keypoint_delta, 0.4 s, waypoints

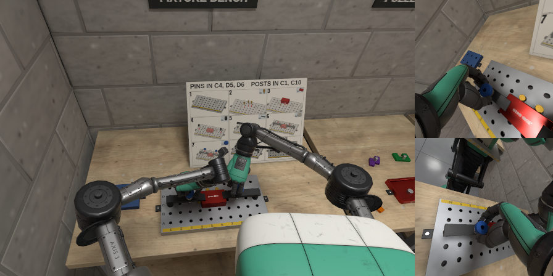R 144 790 527, 0 100 1, -37 1 -93, 30, tips 15 23 124, 24 69 125, 6 68 125, -10 40 63, -21 39 57. L -34 792 506, 0 100 0, 93 0 -36, 29, tips 15 -23 124, 24 -67 126, 6 -67 125, -10 -40 62, -21 -39 56. Base. Camera 888, 3 71 70, 100 -4 0

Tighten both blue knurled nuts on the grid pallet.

R501499502515499468489499534t501511498i499494498m500495498r500500495l501501497 L500499500469501486533501514t501486497i499508498m500505498r500500496l500499497 B500500500
